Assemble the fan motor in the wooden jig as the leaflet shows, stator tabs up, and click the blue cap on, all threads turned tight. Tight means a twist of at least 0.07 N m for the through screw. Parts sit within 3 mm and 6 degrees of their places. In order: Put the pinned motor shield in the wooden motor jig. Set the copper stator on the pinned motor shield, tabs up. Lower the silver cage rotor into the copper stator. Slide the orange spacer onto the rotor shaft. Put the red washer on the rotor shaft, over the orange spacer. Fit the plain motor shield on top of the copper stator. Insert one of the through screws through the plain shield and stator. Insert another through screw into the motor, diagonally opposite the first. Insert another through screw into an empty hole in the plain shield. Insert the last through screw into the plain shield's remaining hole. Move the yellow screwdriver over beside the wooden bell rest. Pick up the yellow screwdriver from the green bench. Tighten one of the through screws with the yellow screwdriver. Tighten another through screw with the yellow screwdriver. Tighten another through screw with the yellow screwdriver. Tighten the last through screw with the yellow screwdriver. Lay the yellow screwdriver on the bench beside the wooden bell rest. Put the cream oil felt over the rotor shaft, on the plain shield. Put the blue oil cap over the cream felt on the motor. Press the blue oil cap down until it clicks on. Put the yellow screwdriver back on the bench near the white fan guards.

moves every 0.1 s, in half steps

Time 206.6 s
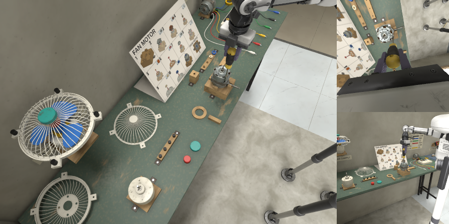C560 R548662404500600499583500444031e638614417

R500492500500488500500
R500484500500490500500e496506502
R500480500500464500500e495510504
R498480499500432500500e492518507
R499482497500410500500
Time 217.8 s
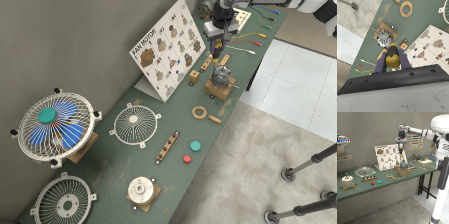C560 R536662412500600500402500481031e624621417

R502506501502630501500
R502506501502630501500
R502506501500626500500
R501506503500600500500
R501506503501568498500e499502502
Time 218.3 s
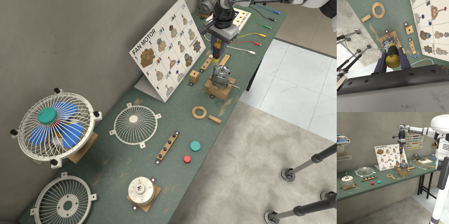C560 R536662412499600500433500574031e626614415

R501506503501550498500e497514505
R502506501501546498500
R502506501500544500500
R502506501503550499500
R502506501501578498500e499502502
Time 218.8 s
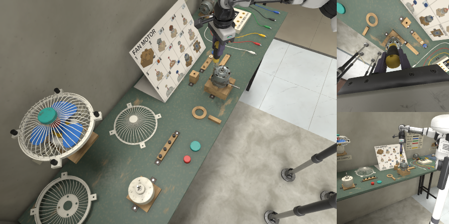C560 R536662412499600500468500595031e626615415

R502506501501608498500e499506502
R501506503500626500500
R502506501501630498500e496502500
R502506501501632498500
R500506500501626498500e497502501
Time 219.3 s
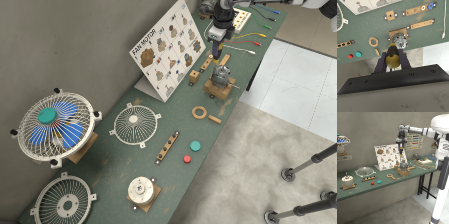C560 R536662412500600500563500578031e626615415

R502506501501598498500e496508502
R502506501501568498500
R501506503501550498500
R501506503501546498500
R502506501501544498500
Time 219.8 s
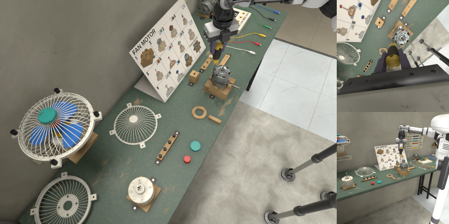C560 R536662412499600500596500528031e626615415

R502506501501550498500e500502500
R501506503500578500500e497514505
R501506503498608499500
R501502503498626499500e496502500
R500498500501614498500e496502500
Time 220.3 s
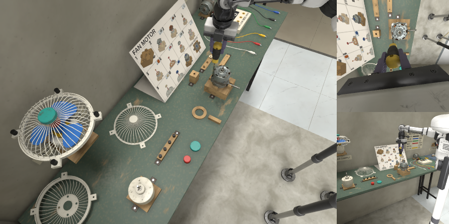C560 R536662412499600500590501457031e626615415

R500496500501532498500
R502496501499440497500
R502498501499384497500
R502500501499372497500
R503500499501372498500e497516505
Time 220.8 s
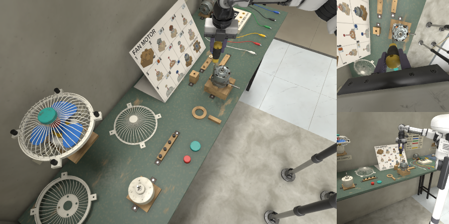C560 R536661412500600500600500496031e624619417

R503500499501372498500
R502500501499372497500
R500500500499370497500
R501500503499370497500
R502500501501370498500e499506502
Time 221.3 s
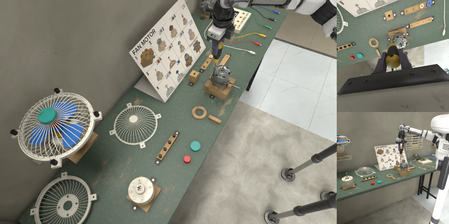C560 R536661412500600500548500588031e624624418

R502500501501372498500e503496499
R500500500501372498500
R499500502499372497500
R499500502499370497500e501494498
R499500502498370499500
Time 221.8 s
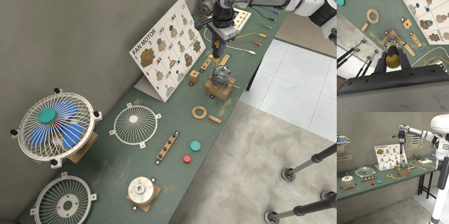C560 R536661412501600500443500582031e623625418

R500500500500372500500
R498502499500372500500e500500500
R498500499499370497500e502490497
R499498502501370498500
R500498500500370500500e501508503
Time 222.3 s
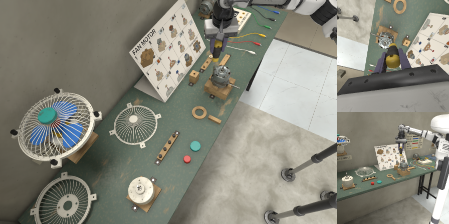C560 R536661412500600501401500485031e623624418

R500500500498372499500e503496499
R500500500499372497500
R498504499501372498500
R498508499500378500500
R500508500500420500500
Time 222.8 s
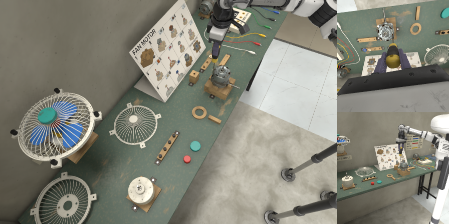C560 R536662412500600500468500405031e623627418

R500506500500466500500
hold
hold
R500504500500550500500
R502506501500600500500
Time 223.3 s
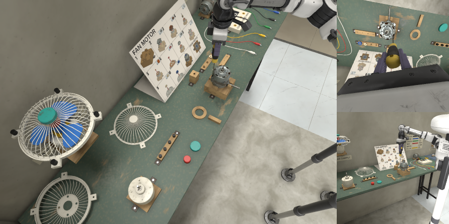C560 R536662412500600500474500404031e623627419

R501506503500628500500
R501506503499632502500
R501506503500632500500e508472493
R502506501502632501500
R502506501500632500500
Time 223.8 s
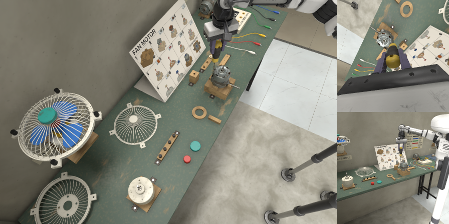C560 R536662412500600500402500480031e624621417

R502506501500632500500
R502506501500632500500
R502506501500632500500
R502506501502632501500e505488496
R502506501501632498500
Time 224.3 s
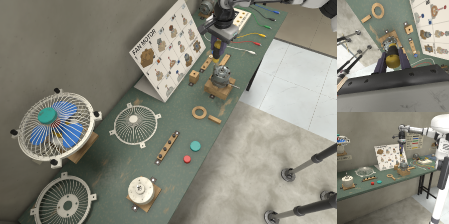C560 R536662412499600500439499579031e626615415

R500506500501632498500e498500499
R502506501500632500500e501506503
R502506501500632500500
R502506501500632500500e499502502
R500506500501632498500
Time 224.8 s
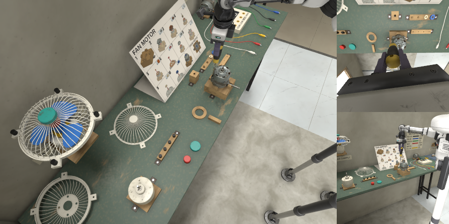C560 R536662412499600500544500590031e626615415

R500506500501632498500e495508502
R502506501501632498500e497506501
R501506503500632500500
R501506503500632500500e497502501
R499506502501628498500
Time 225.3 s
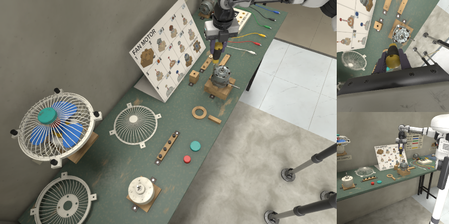C560 R536662412499600500600501501031e626615415

R500504500499600497500
R502504501498568499500
R502502501500550500500e499502502
R502500501501546498500e496518507
R500498500499546497500
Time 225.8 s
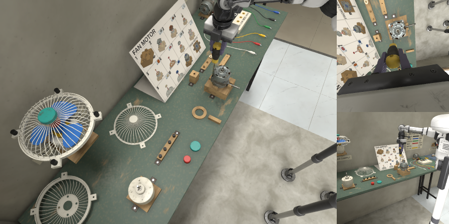C560 R536662412500600501582501443031e626615415

R502496501498534499500
R502496501499478497500
R503496499501416498500
R501500498499378497500e491534511
R500502500499372497500e498524508
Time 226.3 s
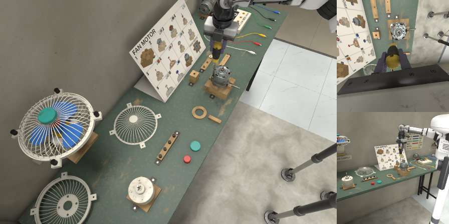C560 R536661412500600501596500473031e625618416

R502502501499372497500
R502500501501372498500
R502500501501370498500
R502500501499370497500
R502500501499370497500
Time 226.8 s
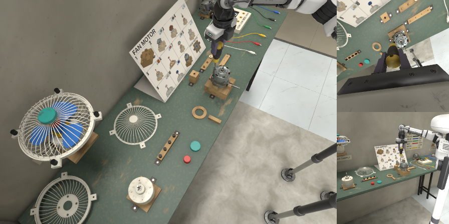C560 R536661412500600500567500575031e624623418

R500500500499372497500e497506501
R500500500499372497500e501496498
R500500500499372497500
R500500500501370498500
R499500502498370499500e503496499
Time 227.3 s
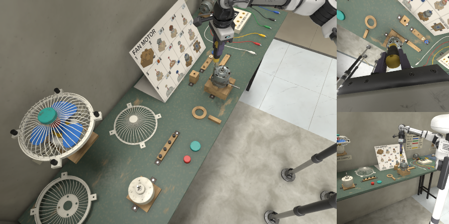C560 R536661412500600501463500593031e623625418

R499500502498370499500
R499500502498372499500
R500500500500372500500e500498500
R500500500500372500500e504490498
R500498500500370500500
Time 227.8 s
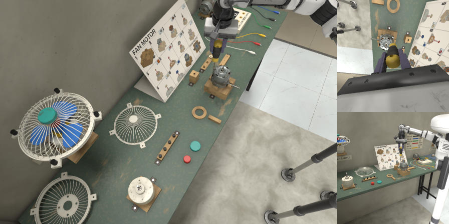C560 R536661413500600500400500508031e624624418

R498500499501370498500e498500499
R498500499501370498500e501492498
R500500500501372498500
R500504500500372500500
R498508499499378497500
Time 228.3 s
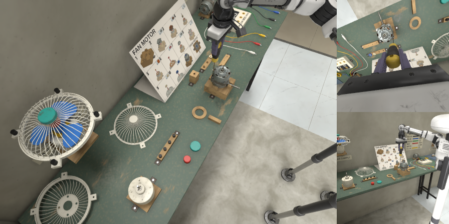C560 R536662412500600500449500414031e623625418

R498506499501420498500
R500506500501466498500
hold
hold
R501506503500550500500
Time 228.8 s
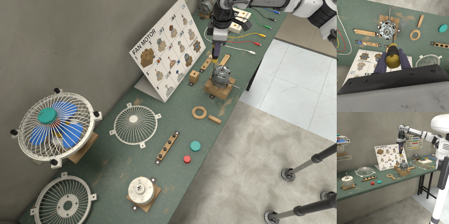C560 R536662412500600501483501401031e623627419

R501506503500600500500
R501506503499628502500
R502506501500630500500
R502506501502632501500
R500506500502632501500
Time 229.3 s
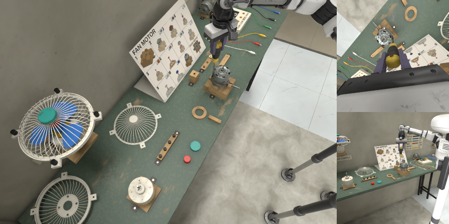C560 R536662412500600500409500459031e624623418

R501506503500632500500
R501506503500632500500e508468491
R502506501500632500500
R502506501502626501500
R502506501503598499500
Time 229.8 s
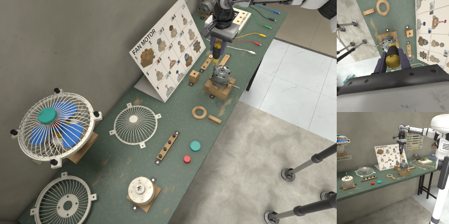C560 R536662412500600500422500563031e626616416

R501506503501568498500
R502506501501550498500e498510503
R502506501501546498500
R502506501501544498500
R501506503501550498500
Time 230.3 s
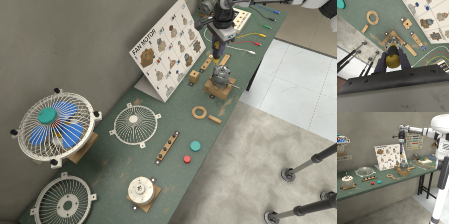C560 R536662412500600500459500591031e626615415

R502506501500578500500e501494498
R502506501500608500500e501508503
R502506501501626498500
R500506500501630498500e495508502
R502506501501632498500
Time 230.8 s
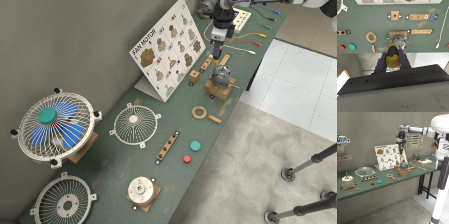C560 R536662412500600500544500590031e626615415

R502506501501632498500e498500499
R502506501500632500500e499506502
R500506500501632498500
R499506502501632498500e496502500
R501504503501632498500e496500500
